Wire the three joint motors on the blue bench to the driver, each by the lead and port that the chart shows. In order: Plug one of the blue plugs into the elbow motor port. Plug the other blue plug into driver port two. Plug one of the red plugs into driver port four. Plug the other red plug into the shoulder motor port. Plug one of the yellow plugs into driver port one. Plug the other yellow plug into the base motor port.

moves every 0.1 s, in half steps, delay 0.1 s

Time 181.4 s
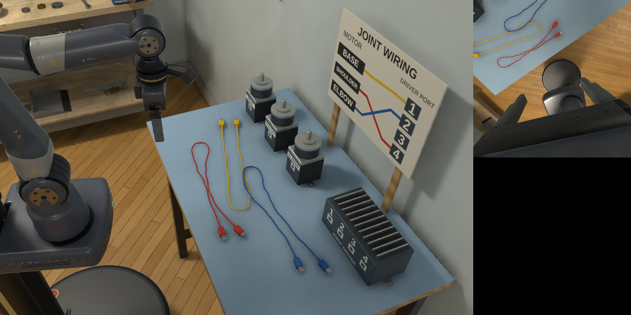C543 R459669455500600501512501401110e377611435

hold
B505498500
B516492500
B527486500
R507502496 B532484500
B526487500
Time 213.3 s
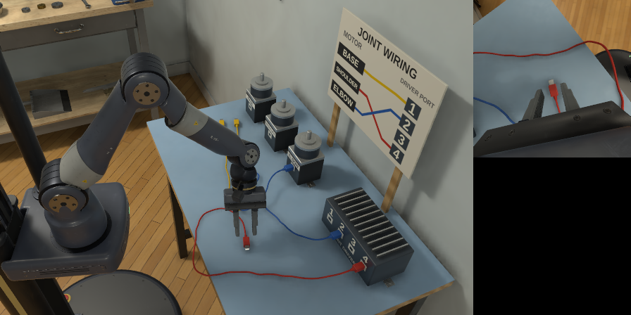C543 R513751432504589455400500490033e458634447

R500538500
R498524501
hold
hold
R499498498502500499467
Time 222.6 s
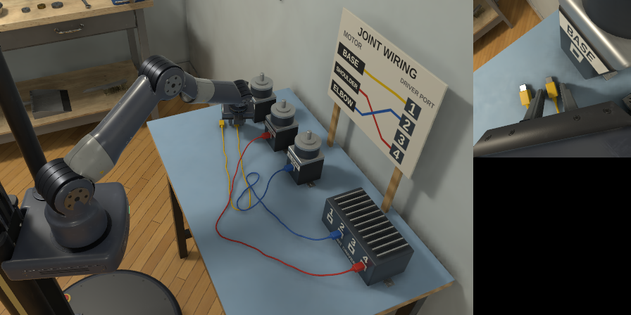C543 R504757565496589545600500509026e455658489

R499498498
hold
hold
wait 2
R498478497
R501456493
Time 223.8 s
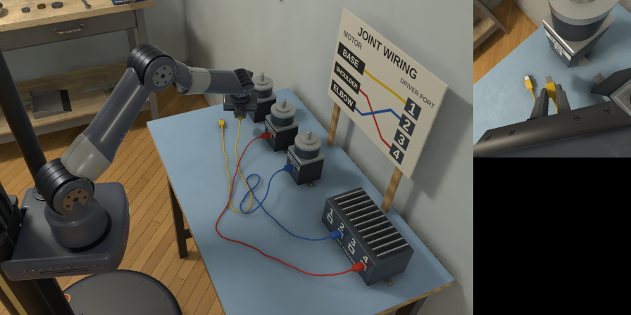C543 R510739550503589545600500494017e452643477

R539480386500532500500
R538484384498532501500
R538486384498532501500
R541490385499532498500
R541492385499532498500
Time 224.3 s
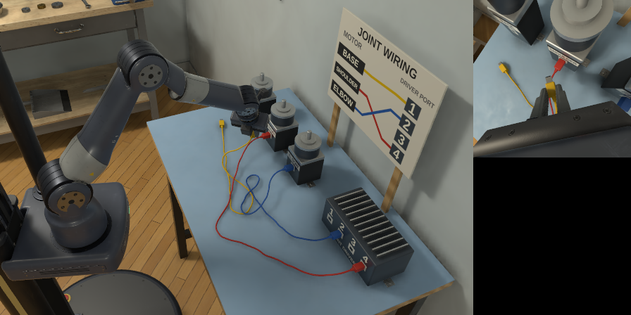C543 R521735519516589543593500464017e451633461

R540496383498532501500
R540498383498534501500
R539504386500532500500
R539506386499532498500
R540510383499532498500
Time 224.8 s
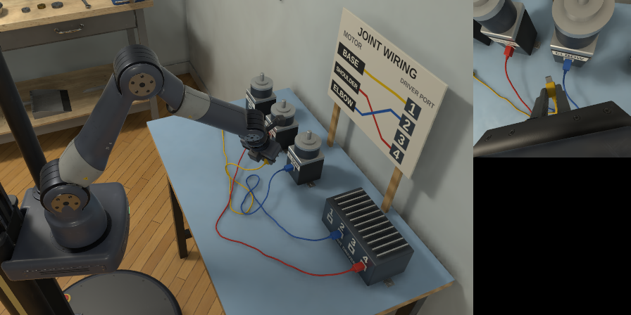C543 R533735487528589535578500437017e452630448

R538512384500534500500
R538516384498534501500
R541518385498532501500
R541518385500532500500
R543520389499532498500
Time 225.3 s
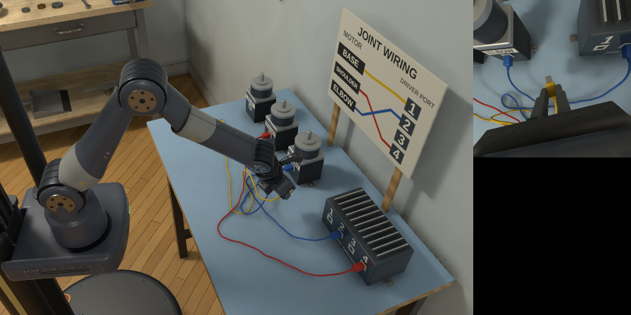C543 R544740456537589525555501417017e457632437

R557526410499528498500
R570530437498522501500
R561526470498514501500
R544516496499506498500
R522506506
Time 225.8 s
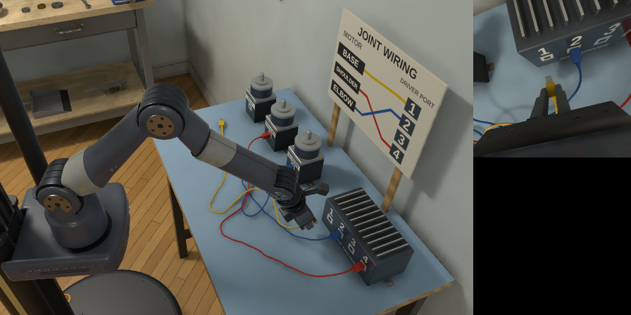C543 R559747441540590518540500408017e468643432

hold
R498498501
hold
hold
hold
hold
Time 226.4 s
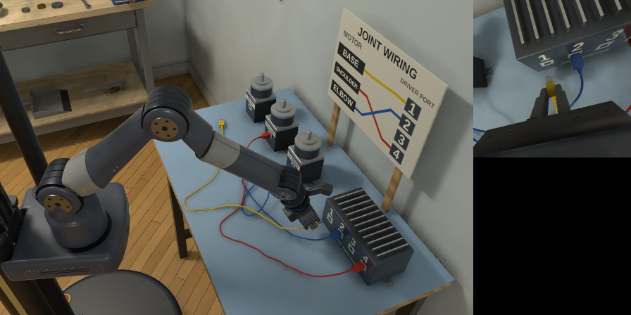C543 R560747442541590518540500408017e468643432

R497498502
hold
hold
hold
R511496499
R522494499
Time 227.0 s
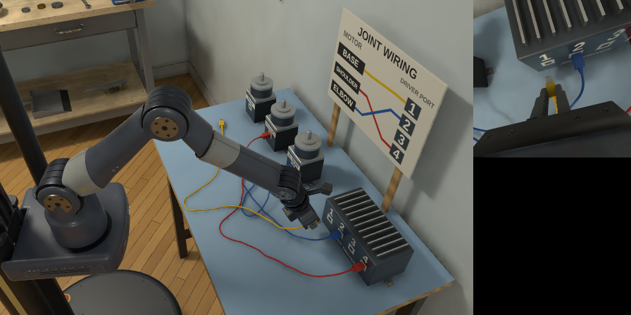C543 R560747442541590518540500408017e469644432

R526494501
R521496504
R515498506
R512498505
R512496505
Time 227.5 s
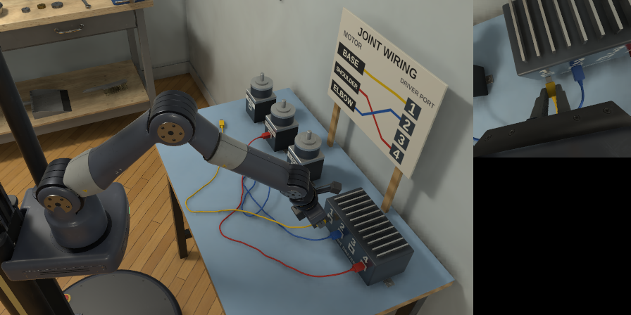C543 R566747443541590518540500408017e472647433

R512498505
R516500507
R516500507
R517500509
R519500510
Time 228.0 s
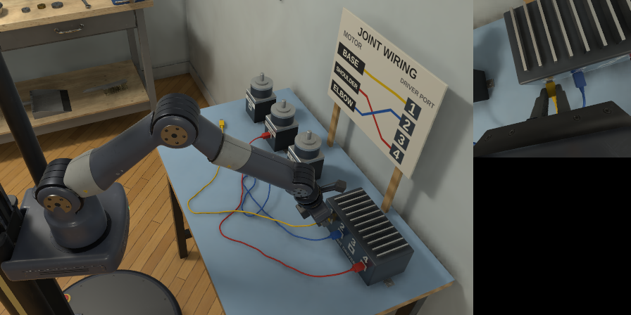C543 R569746444540590518540500408017e473650434

R514498508
hold
hold
R507498505
R501498502502500495519
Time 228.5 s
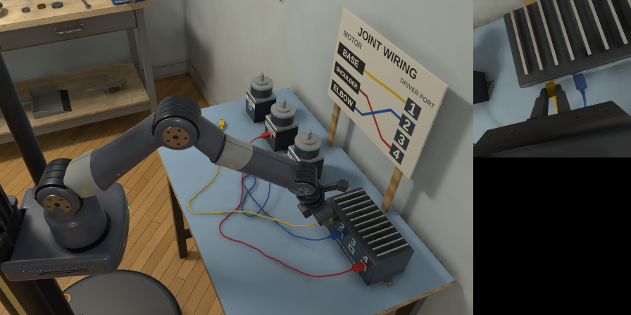C543 R569746444539590517540500408017e473650434

hold
hold
hold
R495496498
R485482497
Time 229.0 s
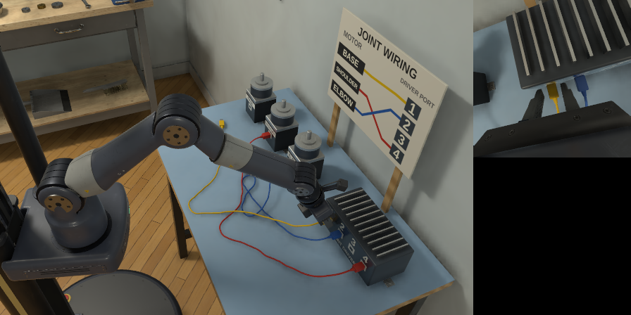C543 R570746445541589518540500408036e473649434

R471466502500496500500
R450456526500488500500
R431458557500480500500
R427472585500474500500
R431492601501468502500
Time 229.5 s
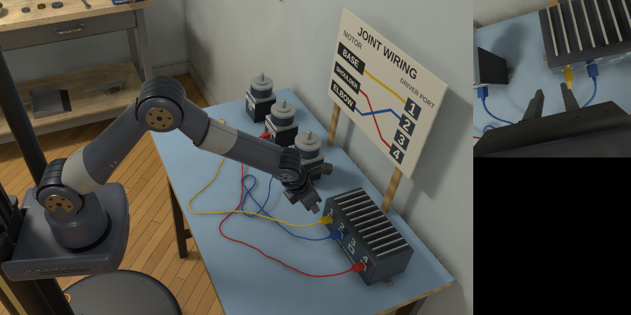C543 R556737456539589523552499415036e463637438

R432504607501466502500
R430504608500466500500
R431502610500466500500
R433502609501468502500
R432504607503468501500
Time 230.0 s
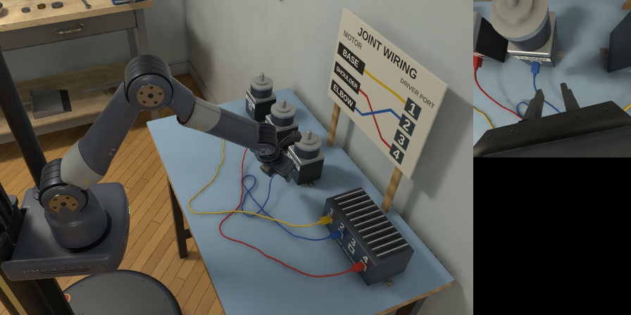C543 R538738487529590534576500435036e456633449

R431504606502466499500
R432504607500466500500
R432504607501466502500
R432504607501466502500
R432502607502468499500
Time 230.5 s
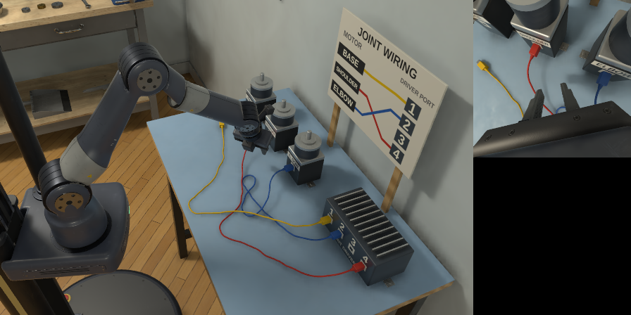C543 R519740517517589541593500462036e452634461

R433502605502468499500
R431502606501466502500
R433506605501466502500
R435508604502468499500
R436516598502470499500
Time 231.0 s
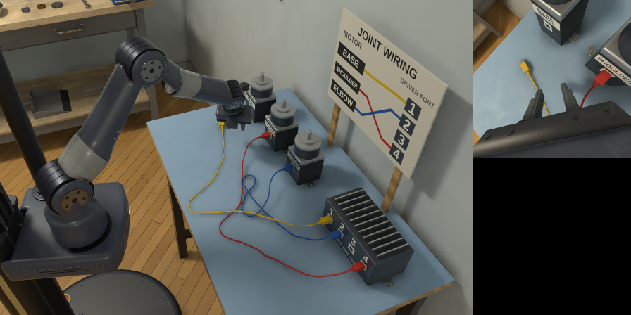C543 R501742547504589545600500492036e448638476

R440524589501472502500
R457526566501478502500
R471522542502486499500
R486510520502494499500
hold
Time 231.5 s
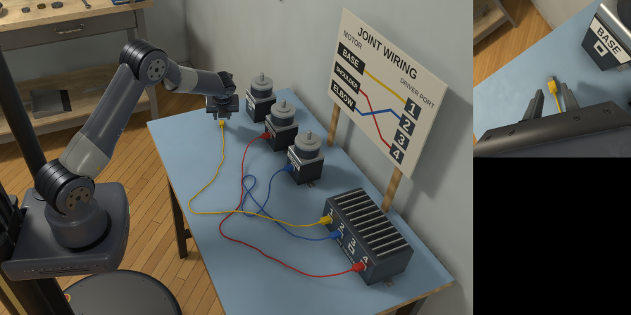C543 R491748563496589545600500510036e447646486

R499498498
hold
hold
hold
R500498496
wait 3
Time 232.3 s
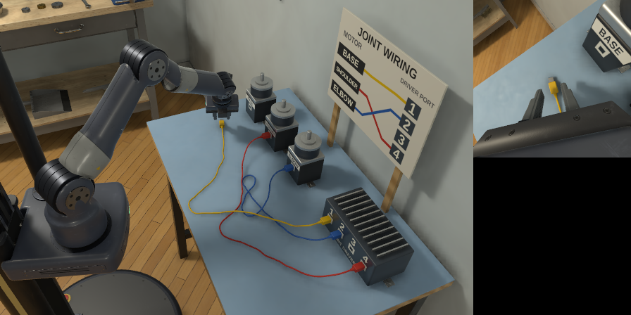C543 R491748563496589545600500510036e447646486

R500516500500500500497
R498534501
R498540501
R499534498
R499522498
R499506498
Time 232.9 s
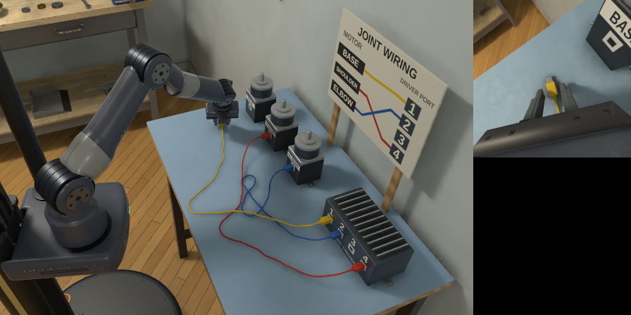C543 R491757563496589545600500510033e449650488

hold
R499498498500500500467
hold
hold
hold
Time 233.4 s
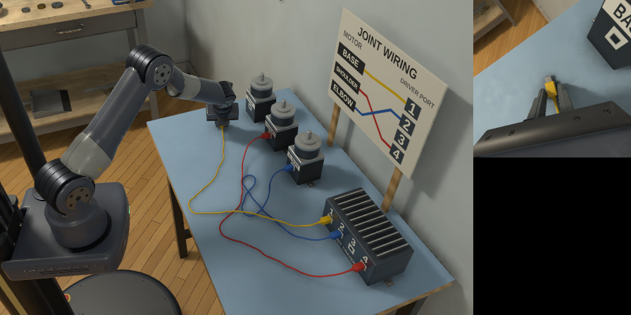C543 R491757563495589545600500510018e449651488

hold
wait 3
R499478498
R500456500502506499500
R505434504500524500500
R509426508500542500500
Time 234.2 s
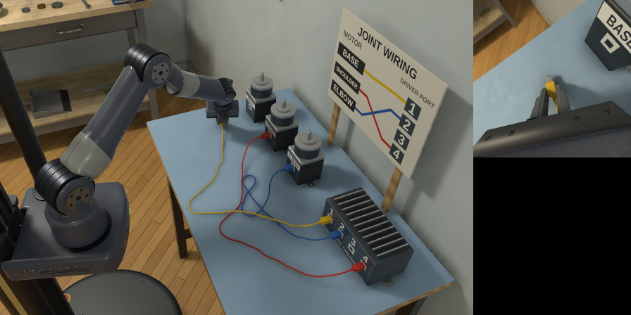C543 R491751564498589546600500506017e446646486

R514436513500556500500
R515456514500564500500
R515476514500566500500
R514492513500566500500
R513506511500566500500
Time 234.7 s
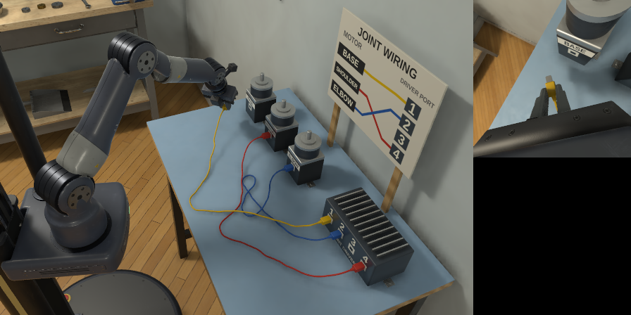C543 R495739567521590539588500452017e439641487

R513518511502566499500
R518528511502566499500
R523532512500560500500
R527524515500542500500
R527518512500526500500
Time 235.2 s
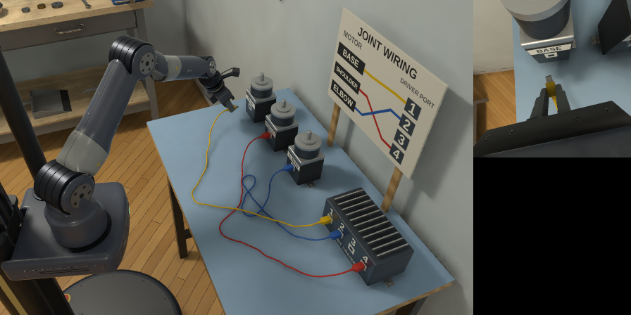C543 R500746571539590521547500412017e439651497

R517508506500512500500
hold
hold
hold
R511496499
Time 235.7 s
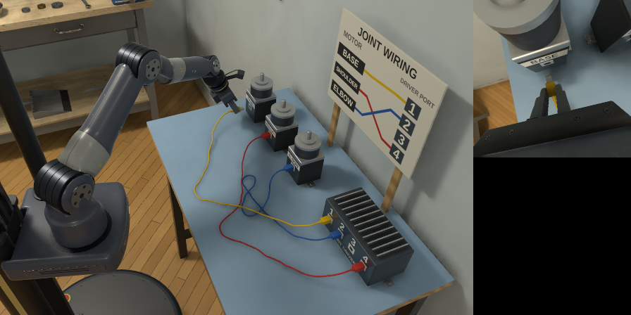C543 R504747572540590518540500408017e440655499

R522494499
R523494501
R518496504502500499500
R514496504
R514498504
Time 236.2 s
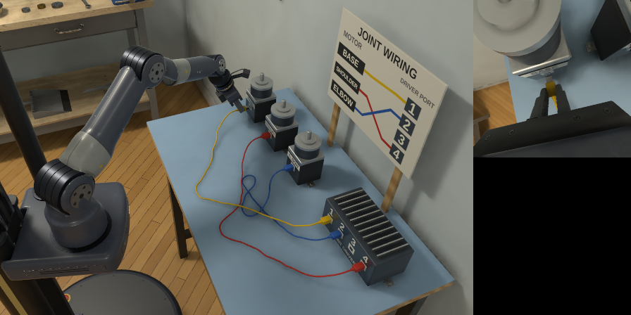C543 R509746573541590518540501408017e442657499

R514498504
R514498504
R515498506
R516498505
R517498506
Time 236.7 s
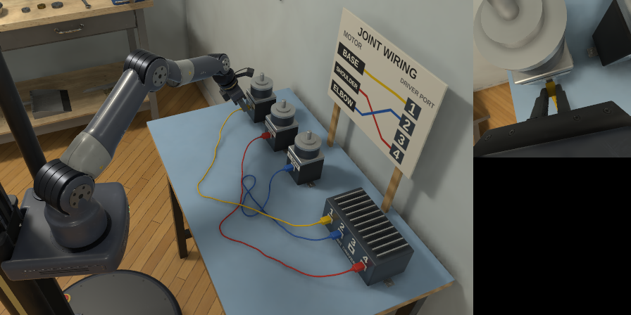C543 R512746575540590518540500408017e444661500

R523498508501500497500
hold
hold
R508498502
R504498500502500496519
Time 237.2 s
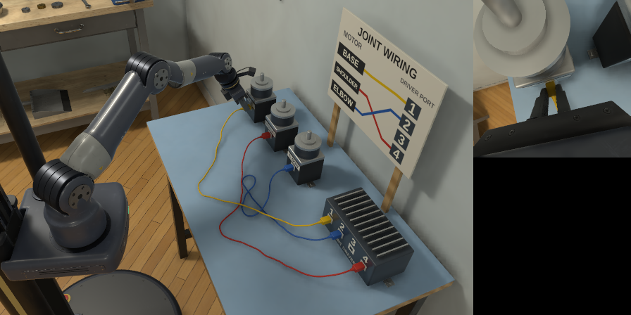C543 R513746575540590517540500408017e445662500

R502498499
hold
hold
R496494498
R490482494
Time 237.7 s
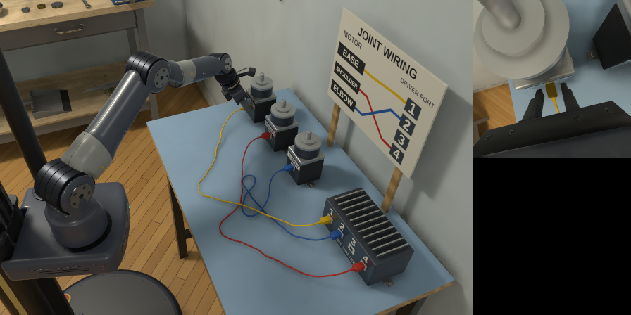C543 R513746575541590517540500408036e444661500

R478464490
R459442480
R443424473
R428418467
R422422464
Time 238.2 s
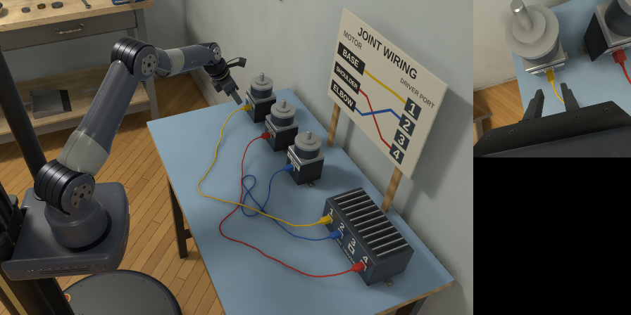C543 R501730570541589518540500408036e435644493

R419426463
R425430465
R443446473
R462464482
R482484492
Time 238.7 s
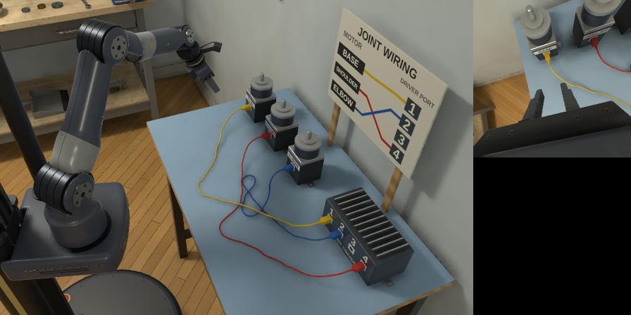C543 R484715562541589518540500408036e424630482

R495494496
hold
hold
hold
hold
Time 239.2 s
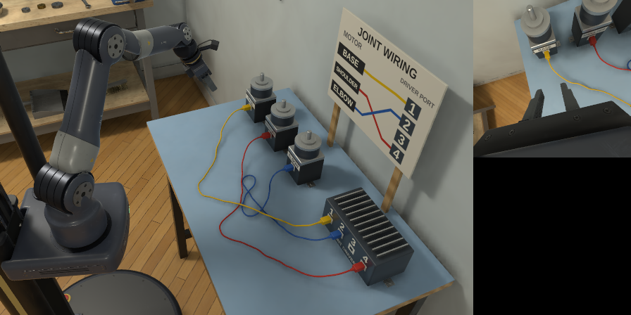C543 R483714562541590518540500408036e423629482

hold
hold
hold
hold
hold
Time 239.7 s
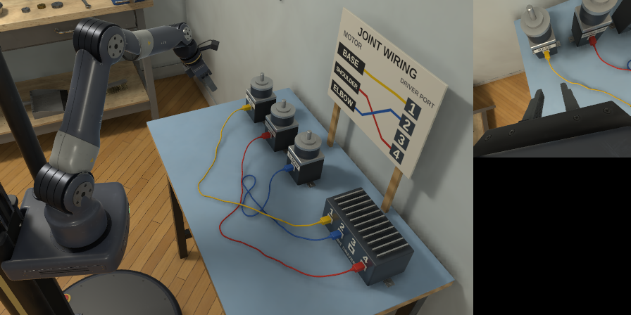C543 R483714562541590518540500408036e423629482

done
